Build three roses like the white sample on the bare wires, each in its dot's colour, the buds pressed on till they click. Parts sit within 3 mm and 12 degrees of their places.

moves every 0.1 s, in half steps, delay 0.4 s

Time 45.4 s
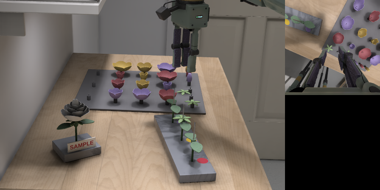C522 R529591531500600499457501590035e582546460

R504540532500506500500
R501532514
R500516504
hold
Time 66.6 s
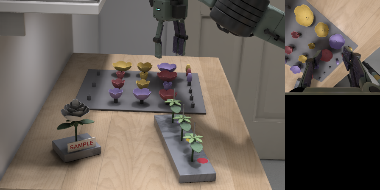C522 R521598578501600500582500557063e547550494

R500500500500500500500
R500500500
R500506500
R500516498
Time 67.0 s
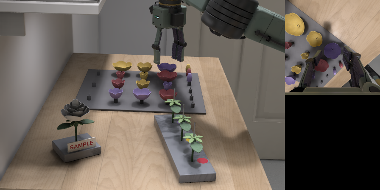C522 R521603581500600500583500556063e546552495

R502524498
R502524500
R500514500
R500506500
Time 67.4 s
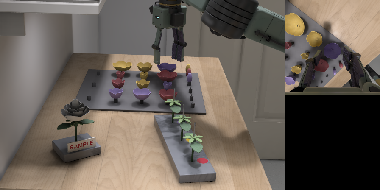C522 R521604581500600500583500556062e546552495

hold
hold
R500500500500500500491
hold
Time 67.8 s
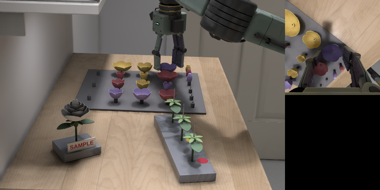C522 R521608581500600500583500556063e546554494

hold
hold
hold
hold
R498494500
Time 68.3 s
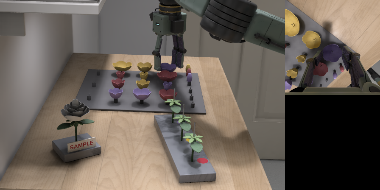C522 R521608581500600500583500556056e546554494

R498484500
R500462500
R500442496
R501430472500498500500
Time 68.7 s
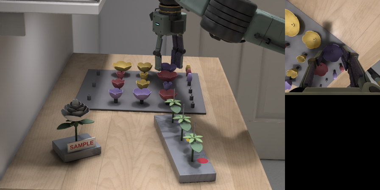C522 R521608581500600500583500556055e546554494

R499430444500496500500
R498448418500494500500
R497466400500494500500
R499478390498494500500
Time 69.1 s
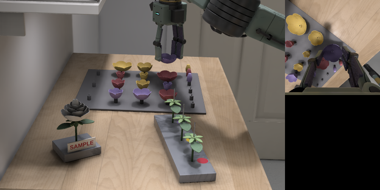C522 R521597579500600500583500556055e548549494

R499480392498494498500
R499480392500492498500
R499480392500492500500
R499482390498494500500
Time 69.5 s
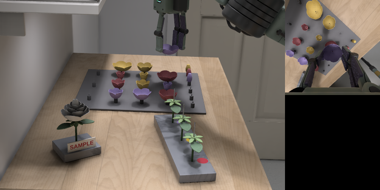C522 R520588559499600500580500560055e558547479

R499482390498494500500
R497484390498492498500
R497486390498492498500e560500461
R497490392500494500500e568490465
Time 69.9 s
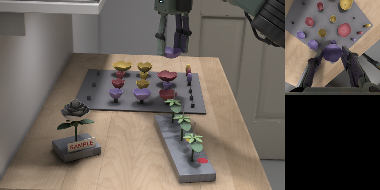C522 R520584536500600501577500564055e570550465

R499494390500494500500
R499500400498494500500
R498508420498494500500
R499520444e533500486
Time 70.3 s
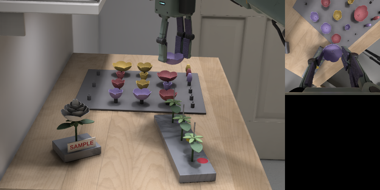C522 R520581513500600501574500568055e583550456

R500528464e532488492
R499520486e518486499
R500508498
R500502500
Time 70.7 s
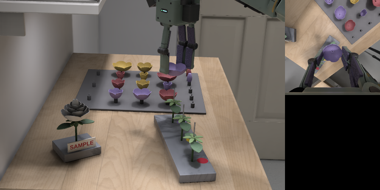C522 R520583495500600501571500571055e592552451

R500500500500498500500
hold
hold
R502504500
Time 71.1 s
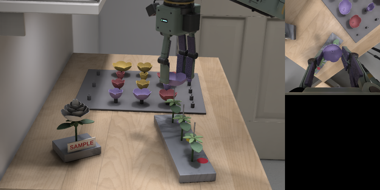C522 R520585493500600500571500571055e595551451

R502508498
R502510498
R500510500
R500510500
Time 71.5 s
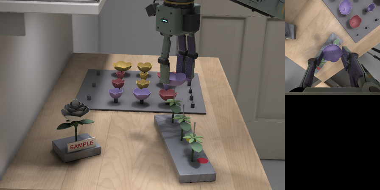C522 R520585493500600500570500571055e595551451

R500510500
R500516500
R500524500
R500526500
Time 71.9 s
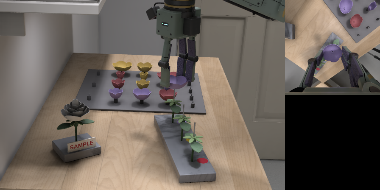C522 R520588493500600500570500571055e595552450

R500524500
R502518500
R500510500
hold
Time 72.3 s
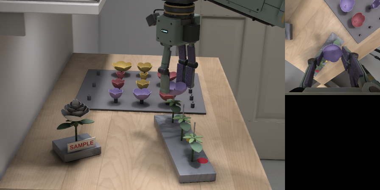C522 R520592493500600500570500571055e595554450

hold
hold
R500500500500500500508
hold
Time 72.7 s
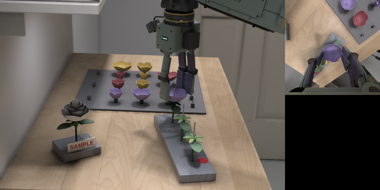C522 R520594493500600500570500571055e596555449

hold
hold
R500484502
R500456502
R493444522500492502500
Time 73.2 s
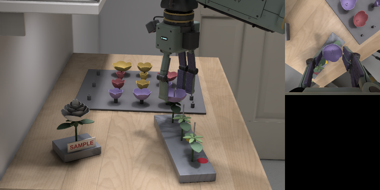C522 R520594493500600500570500571063e596555449

R479450559498480504500
R466472592498470508500
R463490606498464508500
R463502608498462510500e430488543
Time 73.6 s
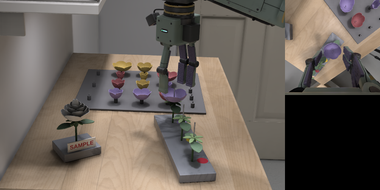C522 R519587495500600500569500573063e595551451

R461508608500464510500e424504544
R461514610502464510500e418516546
R461516606500462510500e427504554
R463518606503464512500e427508560
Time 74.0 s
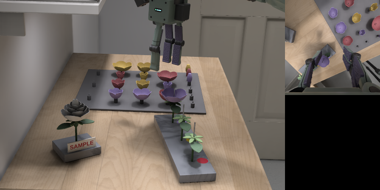C522 R512584516494600498549505587063e582544460

R461520608503464512500e427514564
R461522606505464512500e433508569
R461524608505464512500e434512575
R463524608505464512500e436518581
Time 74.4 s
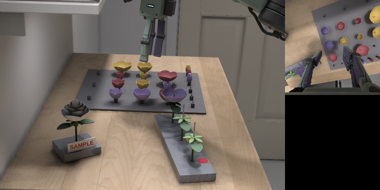C522 R504587539488599496523507597063e566546472

R463524604505464512500e444514585
R465524598505466512500
R468528590505470512500
R477534565504478508500
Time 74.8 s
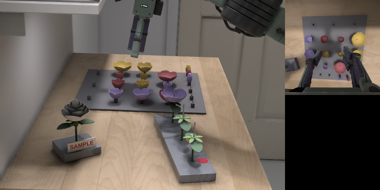C522 R496592562482598494496505600063e551549488

R486540537504488506500
R491534518502494504500
R496518506
R500504500
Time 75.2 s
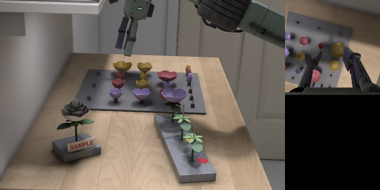C522 R489598580477597492475502597063e543550504

hold
hold
R500514502
R500528504
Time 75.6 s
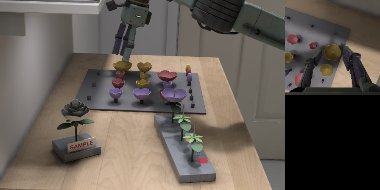C522 R488602582475597492472501596063e542552506

R500532502
R500526500
hold
R500506500
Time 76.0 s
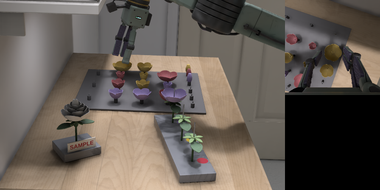C522 R488605583475597492472500596063e542553506

R500500500
R500500500502500500491
hold
hold
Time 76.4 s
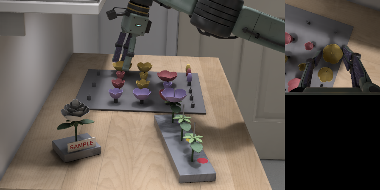C522 R488608583475597492472500596063e541554505

hold
hold
hold
hold
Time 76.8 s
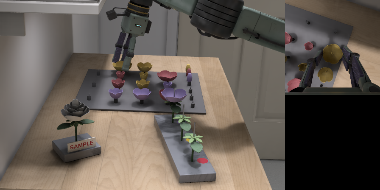C522 R488608583475597493472500596056e541555505

hold
R500494500
R500482500
R500460500
R502442494
R511430469
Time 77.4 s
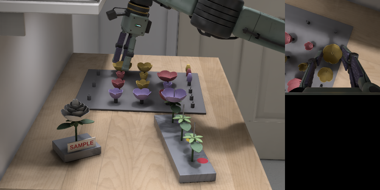C522 R488608583475597493472500596055e541554505

R519430441500496500500
R526448415
R531470398498494498500
R533482390498494498500e550498411
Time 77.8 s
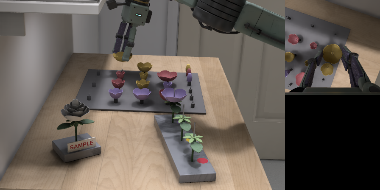C522 R489597580475597493472500596055e544549504

R535482392500494498500
R535482390500494500500
R533482394500494500500
R535482390500494498500
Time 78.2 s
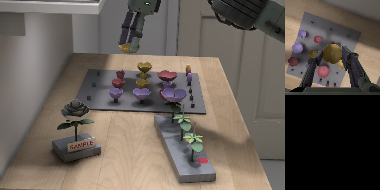C522 R495589560475597492469500595055e553545487

R535482390498494498500
R533484394498494498500e567514439
R533486394500494498500
R533488390500494498500
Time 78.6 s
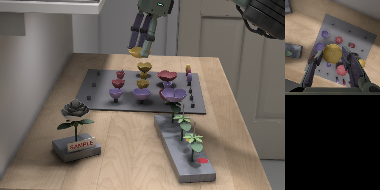C522 R503585537475597492465499594055e568546470

R535488390498494500500
R535490394498494500500
R535494392500494498500
R533500392500494498500
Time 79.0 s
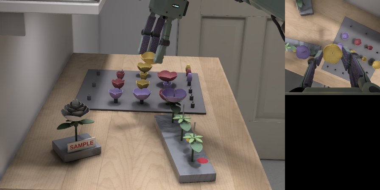C522 R510581514476597490461499592055e583550457

R535502392e585504476
R531506400498496500500e581500482
R526510417498494500500
R519522441
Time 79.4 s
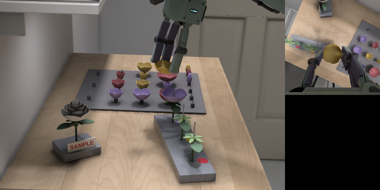C522 R517580491477597490457499590055e600554448

R510530467
R505522486
hold
hold
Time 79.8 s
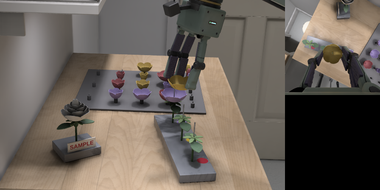C522 R523583474477597488454500589055e613556445

hold
R498504500
R498508500
R498510500
R500510500
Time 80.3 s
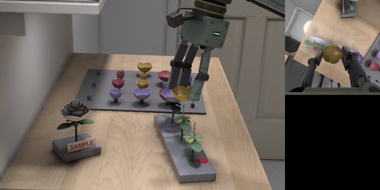C522 R524585472477597488454500589055e615558444

R500510500
R500510500
R500516502
R500524502
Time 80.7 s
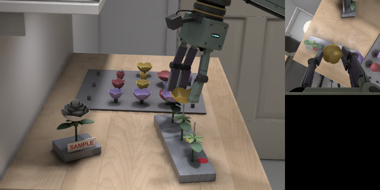C522 R524587472477597488454500589055e615559444

R500528500
R500526500
R500518500
hold
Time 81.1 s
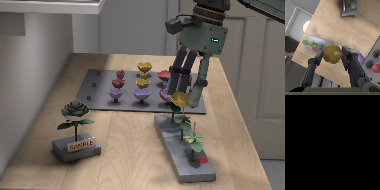C522 R524590472477597488454500589055e615561443

R500502500
hold
hold
hold
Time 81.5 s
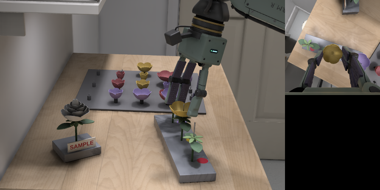C522 R524594472477597488454500589055e616562443

R500500500500500500508
hold
hold
hold
R500484500
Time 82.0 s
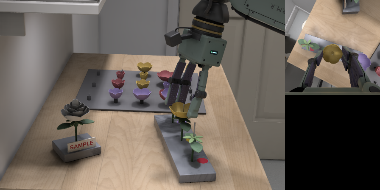C522 R524595472477597488454500589056e616563443

R500456500
R501442520502500498500
R499444554502502496500
R496464588502506494500
